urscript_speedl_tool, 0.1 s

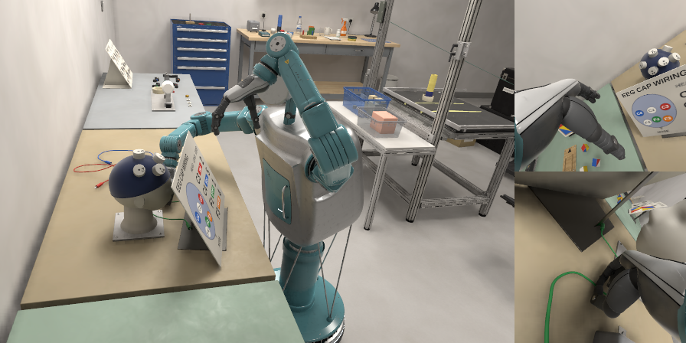R -271 796 1273, -13 99 -2, 14 0 -99, 0, tips 18 38 107, 20 51 107, 7 43 71. L -24 358 970, 0 100 0, 90 0 44, 96, tips 15 12 123, 21 -106 124, 4 -106 125. Base. Camera 793, 4 45 89, 100 -8 0

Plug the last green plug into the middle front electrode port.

speedl(in_tool([0.054, -0.036, -0.040, -0.03, 0.09, -0.64]), a=5) # right
rq_move(255) # right
set_thumb([0.000, 0.000, 0.000]) # right
set_index([0.000, 0.000, 0.000]) # right
set_middle([0.000, 0.000, 0.000]) # right
speedl(in_tool([0.000, 0.000, 0.000, 0.00, 0.00, 0.00]), a=5) # left
rq_move(0) # left
set_thumb([0.000, 0.000, 0.000]) # left
set_index([0.000, 0.000, 0.000]) # left
set_middle([0.000, 0.000, 0.000]) # left
set_base([0.000, 0.000, 0.00])
